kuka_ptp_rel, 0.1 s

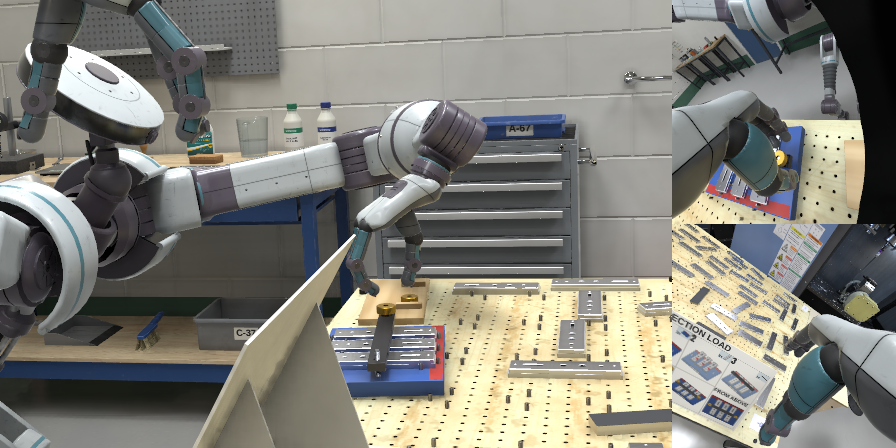R joints 32 116 32 52 112 -92 -22, 561 -809 443, 0 0 -100, 100 0 0, 119, tips 21 -14 152, 30 130 154, 6 130 155. L joints 133 32 -82 95 133 -92 -74, 636 7 99, 0 1 -100, 80 60 1, 46, tips 21 -25 153, 34 -91 155, 9 -91 155. Torso joints 272. Camera 944 -1650 521, -22 96 -19, 97 22 -6

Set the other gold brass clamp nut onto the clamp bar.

R: PTP_REL {A1 -0.06, A2 0.20, A3 0.09, A4 -0.29, A5 0.12, A6 -0.10, A7 -0.10}
L: PTP_REL {A1 1.14, A2 3.37, A3 -0.84, A4 3.26, A5 -2.02, A6 5.40, A7 7.60}
L: GRIP(46.5)
SET_torso({t1 -1.8})
